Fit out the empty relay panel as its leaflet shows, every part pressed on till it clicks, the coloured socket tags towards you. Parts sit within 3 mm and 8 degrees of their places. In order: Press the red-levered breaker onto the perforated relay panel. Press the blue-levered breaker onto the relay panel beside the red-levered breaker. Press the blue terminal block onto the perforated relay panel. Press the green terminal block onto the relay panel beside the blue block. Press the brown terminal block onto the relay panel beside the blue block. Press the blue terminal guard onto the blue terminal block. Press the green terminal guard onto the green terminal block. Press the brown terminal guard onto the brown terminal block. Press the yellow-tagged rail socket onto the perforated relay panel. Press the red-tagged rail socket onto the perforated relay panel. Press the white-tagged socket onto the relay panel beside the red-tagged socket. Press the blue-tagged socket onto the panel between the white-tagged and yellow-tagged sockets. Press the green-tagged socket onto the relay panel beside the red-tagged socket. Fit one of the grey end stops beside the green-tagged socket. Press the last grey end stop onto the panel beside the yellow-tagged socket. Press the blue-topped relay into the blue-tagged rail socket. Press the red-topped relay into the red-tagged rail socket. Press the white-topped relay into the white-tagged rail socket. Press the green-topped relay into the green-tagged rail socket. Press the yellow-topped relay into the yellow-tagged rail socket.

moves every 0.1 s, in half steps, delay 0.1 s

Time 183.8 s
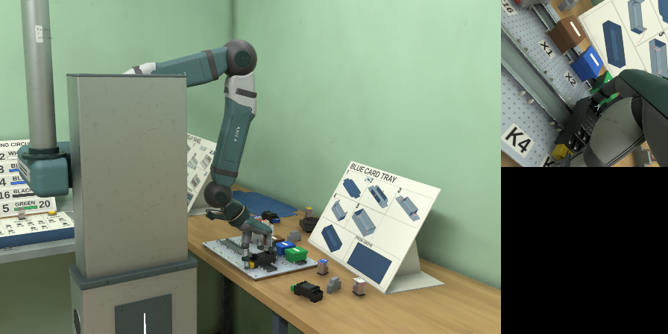C511 R511634591515597484586495552053t514500624i514591625m506545563e493496585

R500490500
R500490500
hold
hold
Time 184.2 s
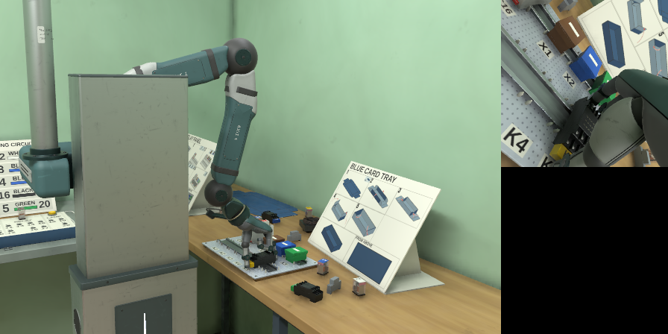C511 R511633591515598484586496552054t515500625i515591625m506545563e493495585

R500484500t501532498i502469497
R500474500t501530499i502471498
R500474500t500528499i501473498
R497484500t501527500i502474499
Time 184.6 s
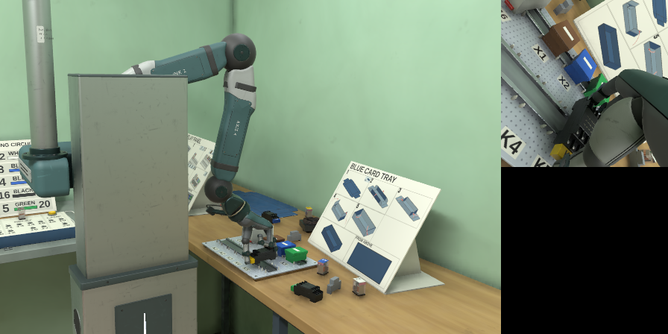C511 R511630591515598484586495552054t515499624i515591625m506545563e492492584

R499492501t501526500i502475499
hold
Rt501525500i501476499
hold
R497498503500498500500
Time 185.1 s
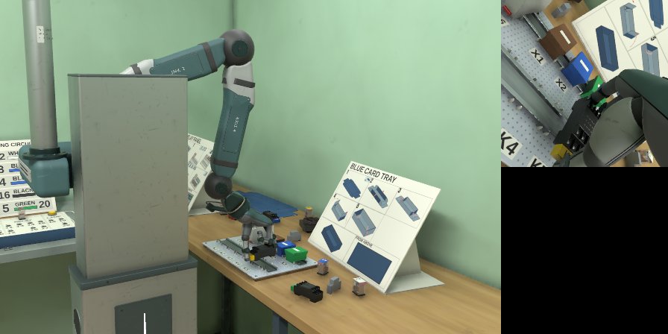C511 R511628591515598484586496552054t515499624i516591625m506545563e491490584

R486488523500492500500
R471478547500484500500
R451482575499474501500
R431490595499466501500
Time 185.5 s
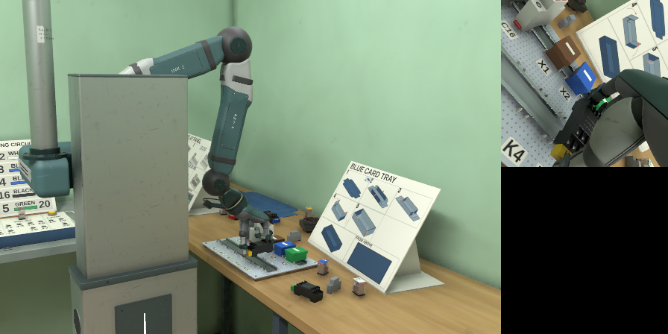C511 R508626596516598484582496557054t515499624i515591625m506545563e489488588

R422498605499460501500
R417500609499458501500
R419500613500458503500
R422500619500460503500
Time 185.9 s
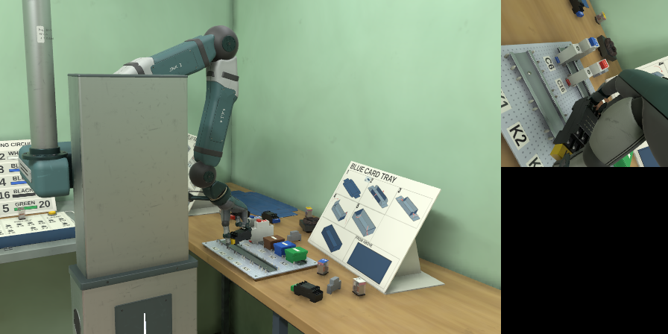C511 R493625617519597488563497578054t515499624i515591625m506545563e479486606

R426500620500460503500
R428502619499462501500
R426508615499464501500
R426516606500468500500
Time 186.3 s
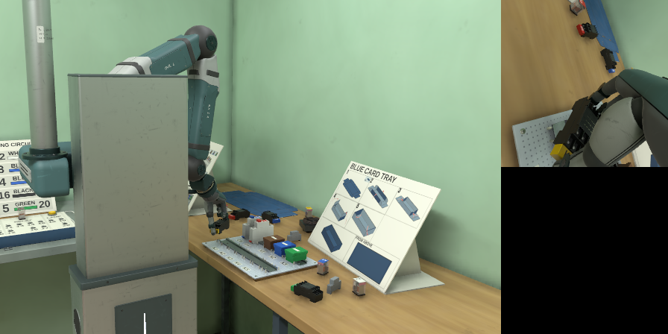C511 R478625641521597492538499593054t515499624i515591625m506545563e463485622

R437532583501474501500
R453546558501482501500
R472550532
R486544512
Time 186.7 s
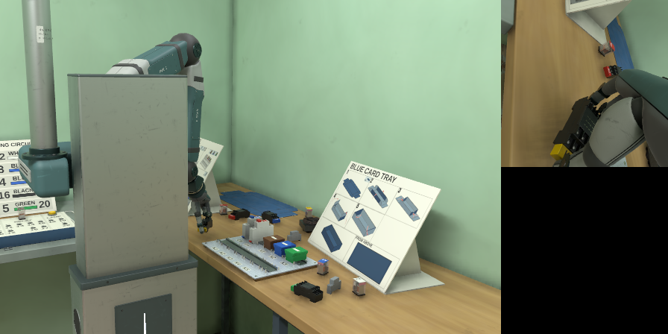C511 R466632659522597496519500598054t515499624i515591625m506545563e452491633

R494526503
R499508501500500500500
hold
hold
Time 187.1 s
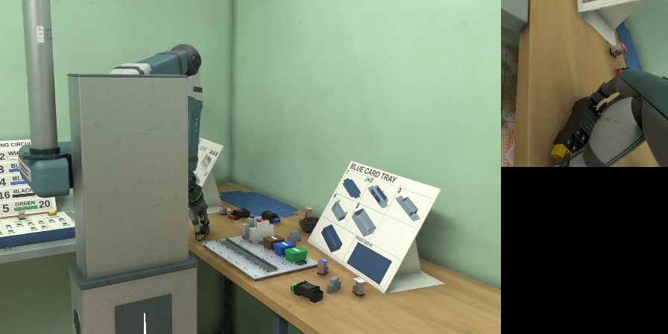C511 R464638660522598496518500598054t515499624i515591625m506545563e452497635

Rt501518501i500483500
Rt501514501i500488501
Rt501510501i500491501
R500502500t501508501i501493501
Rt501506501i501494501m500499501
Ri500495500m500499502
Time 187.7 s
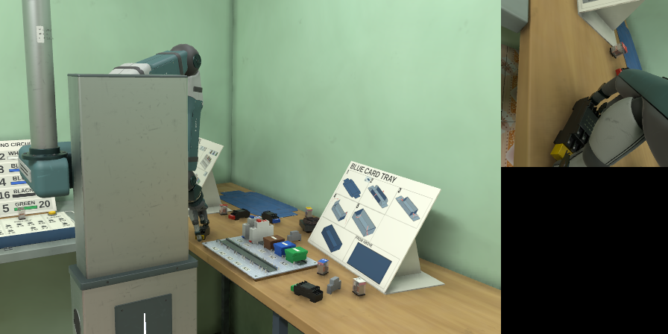C511 R464638660522598496518500598055t515498624i515592626m506545563e452497635

Rt500505500i500496500m500499503
Rt500504500m500499504
Ri500497500m500499504
Rm500500503
Rt500503501i500498501
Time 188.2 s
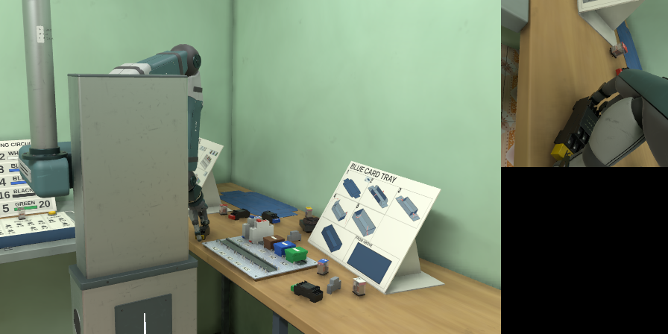C511 R464638660522598496518500598055t515498624i514593625m506544567e452497635

Rt500501500i500499500m500500499
R500492500t500499500i500501500m500500498
R500464500t500497500i500503500
R497436500t500495500i500505500
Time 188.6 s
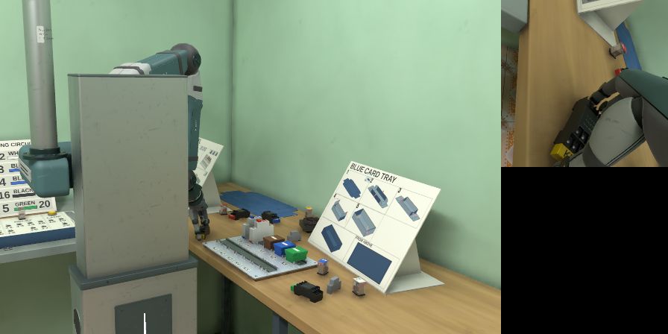C511 R464636660522598496518500598057t515497624i514594625m506544567e452497635

R496432499501498499500t500493500i500508500m500500503
R491444497503498497500t500497500i501505500m500500505
R484464496507496496500m500500506
R480480495511494494500
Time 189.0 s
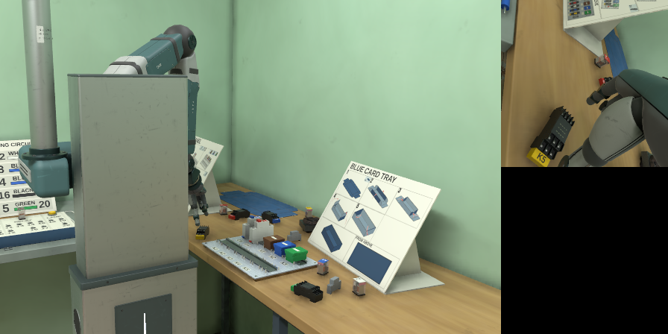C511 R463623660523597498517498599067t515491624i515602625m506544570e449484631

R486492497m500500503
R496498499
R500500500
hold
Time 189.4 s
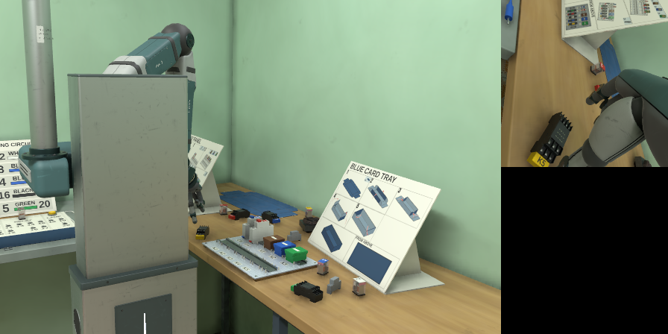C511 R461621660525597503515493599066t515492624i515602625m506544574e448483631

R500504500
R510524501500500497500
R517544502
R513552501500500497500
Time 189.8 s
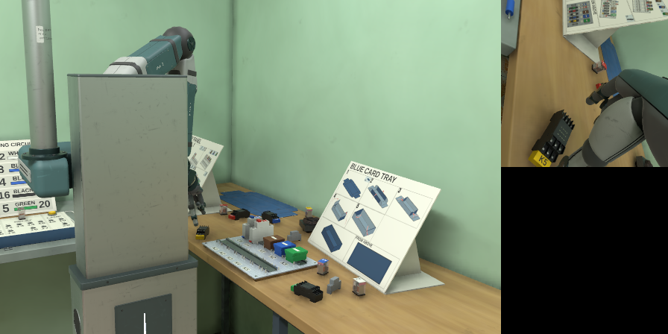C511 R462625660526596503514493599066t515492624i515602625m506544574e448485632

R507550501
R503540500
R501530499
R500516500
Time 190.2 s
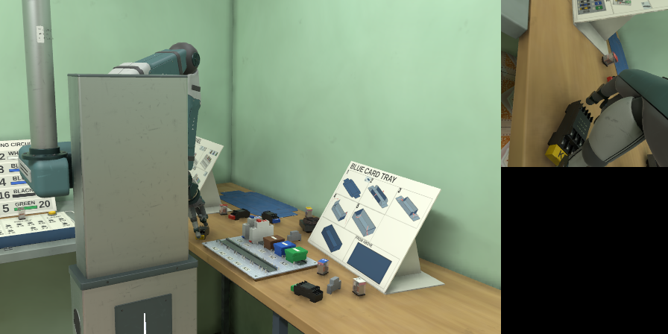C511 R463635660527596503515493599066t515492624i515602625m506544574e451496635

R500506500
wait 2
Rt500506500i500495500
hold
Rt500505500i500495500
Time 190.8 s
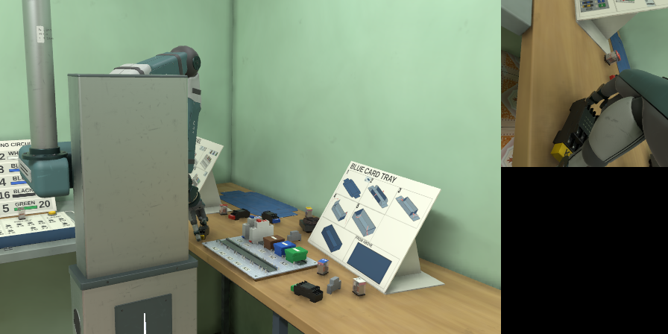C511 R463636660527596503515493599064t515493624i515600625m506544574e452499636

Rt500505500i500495500
Rt500504501i500495501m500500499
Rm500500497
Rt500505501i500496501
R501500501502508507500i500496500m500500497
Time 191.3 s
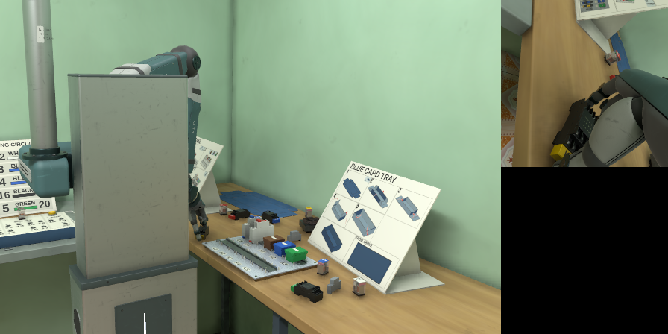C511 R463636660527596503515493599055t515499625i515594626m506544573e452498636

R503500500503518514500m500500498
R503498500506524520500t501504500m500500498
R503498500505526521500
R504500498505524518500
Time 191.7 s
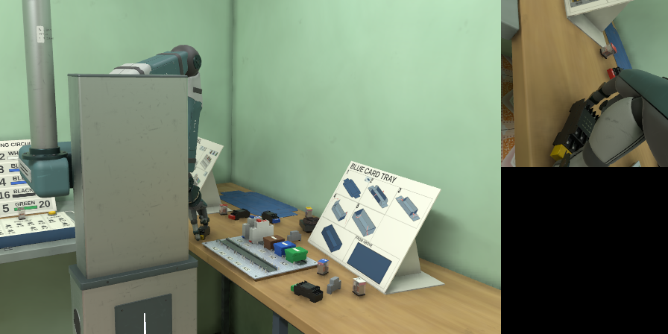C511 R463636660519598503526492596054t515499625i515594625m506544570e452498635

R503500500506516511500
R500500500498490490500
R494502500491466475500
R494502500492472479500
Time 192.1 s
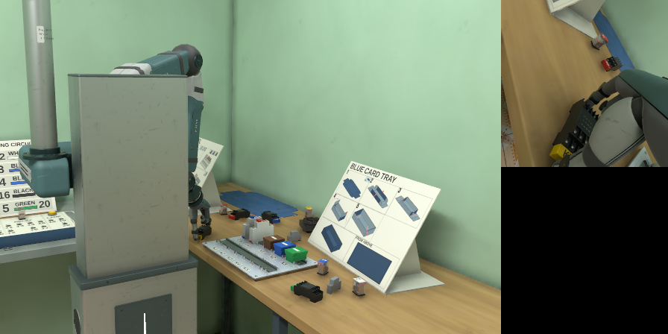C511 R464636660514599503533492594055t515499624i515594625m506544569e453497635

hold
hold
R500498500t499506501i500494501
R500494500t500513501i501487501m500500499
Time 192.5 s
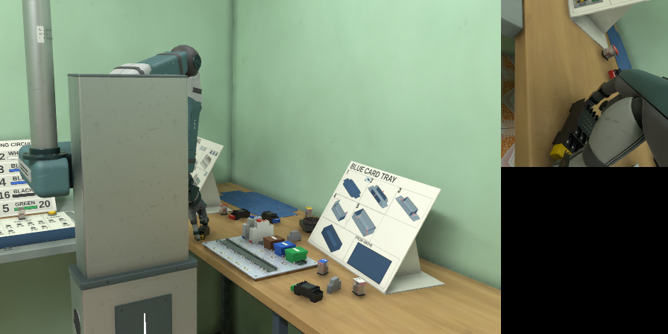C511 R464636660522597502521493598055t515499624i515594625m506544569e452498635

R504474496500502500500t500522500i501479500m500500498
R514454486500504500500t501524500i501477500m500500497
R536450454500514500500t501525500i501477500m500500497
R559458424500524500500m500500497
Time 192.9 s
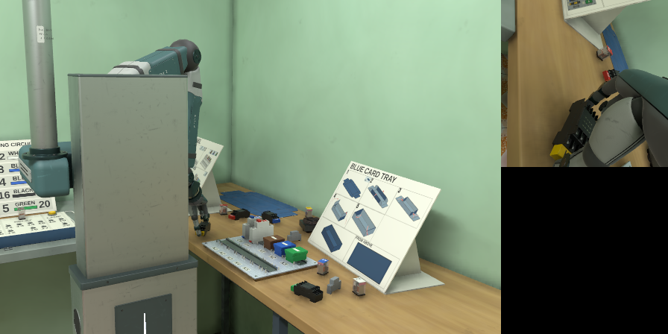C511 R465631659523597502522493597053t515500625i515593625m506544567e452492633

R571472402500532500500m500500497
R573486390500534500500m500501498
R572494384499538499500
R575498381499540499500
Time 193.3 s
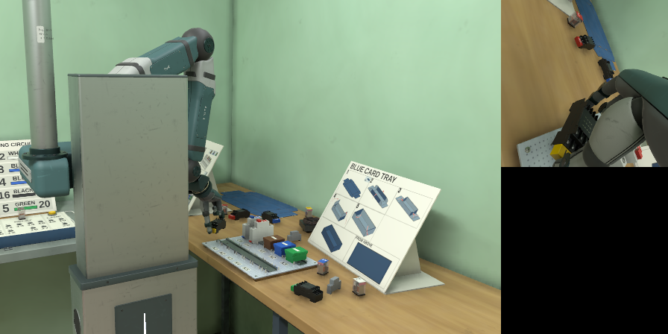C511 R478624639522597497543493590053t515501625i515593625m506544564e465487622

R578498384499540499500
R582498385499540499500
R583498391499540499500
R580500396499538499500
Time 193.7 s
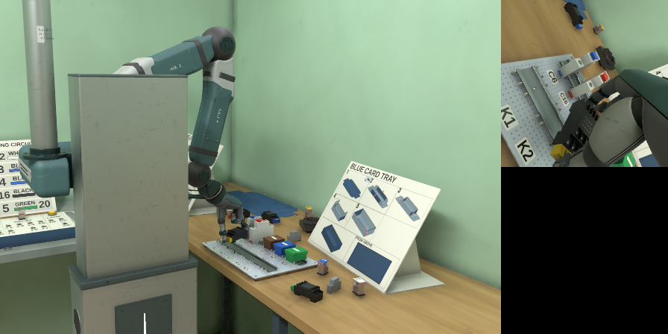C511 R494623615520597491567493574053t515501625i515593625m506545564e480487605

R569504405499532499500
R553510418499526499500
R536520443499518499500
R520528464499510501500
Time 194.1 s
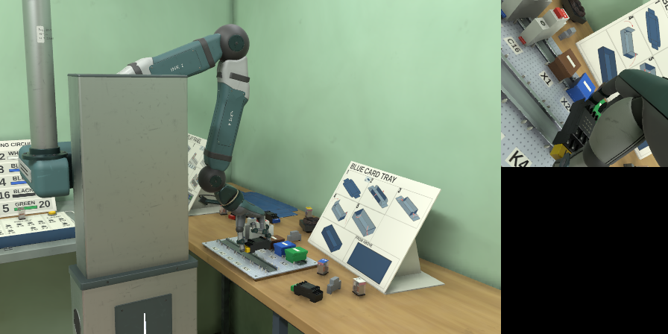C511 R508624596518597486583493555053t515501625i515593625m506545564e488487588

R510518481
R503506491500502500500
hold
hold
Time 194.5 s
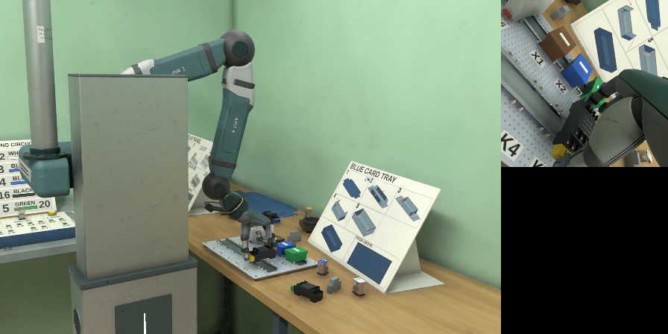C511 R511628591516597485586493551053t515501625i515593625m506545564e491491585

R501506499499498499500
R501512499497498497500
R501512499499498499500
R500510500
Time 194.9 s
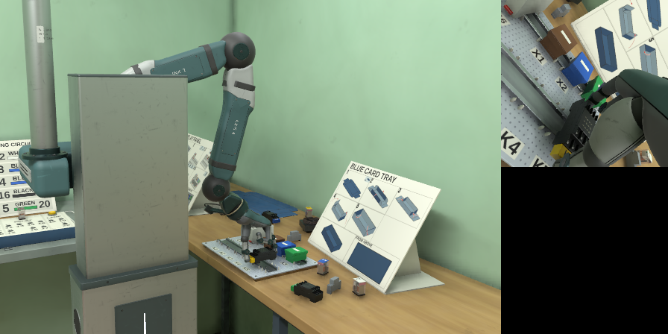C511 R511630591518597484585493552053t515501625i515593625m506545564e492492585

R500510500
R500512500
R501514501
R501516501
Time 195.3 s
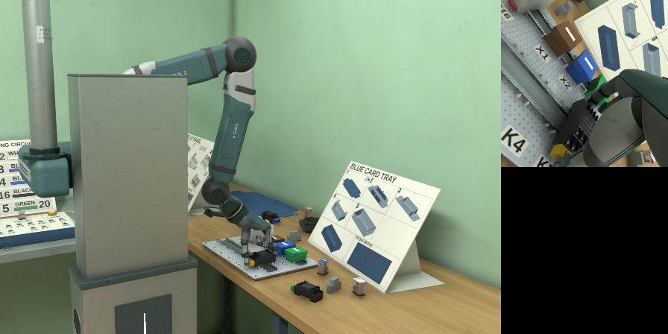C511 R511631591518597484585493552053t515500625i515592625m506545564e493494585

R501520501
R501522501
hold
hold
